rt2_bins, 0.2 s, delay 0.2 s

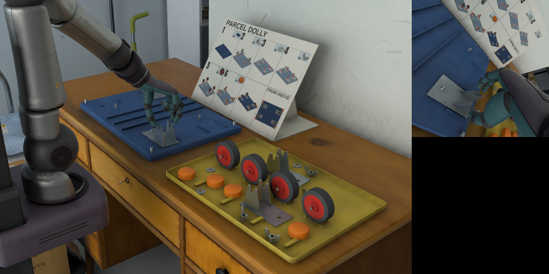R 414 101 87, 0 -22 -98, 100 -3 1, 49, tips 15 15 124, 24 78 125, 7 79 125, -10 40 65, -22 39 59. Base. Camera -258 -977 661, 54 71 -44, 80 -60 0

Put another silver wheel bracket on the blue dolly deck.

0 152 101 132 133 128 132 121 128 128 128 128 128 128 128 128 128 128 128 128 128 128 128 128 128 128
